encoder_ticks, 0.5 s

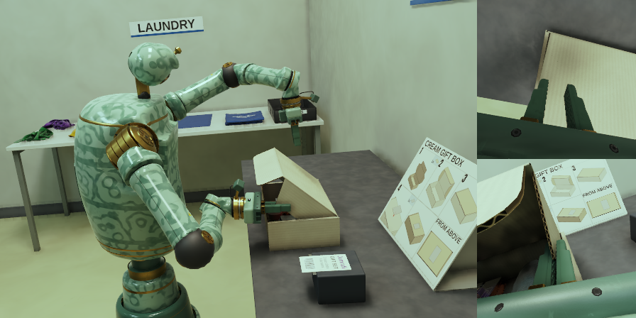R joints 44 41 -86 130 -12 -112 131, 463 -156 128, 100 -9 -3, -9 -99 -9, 3. L joints 121 27 -108 87 138 -99 87, 538 135 246, 10 0 -100, 0 -100 0, 24. Torso joints 334. Base. Camera 347 -1405 638, -1 96 -27, 100 -1 -8
2553,2515,1072,3522,1910,777,3538,3,3429,2354,824,3035,3616,921,3033,24,334,0,0,2048

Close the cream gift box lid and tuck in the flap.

2550,2513,1076,3522,1915,774,3539,5,3352,2256,822,2931,3623,936,3017,24,334,0,0,2048
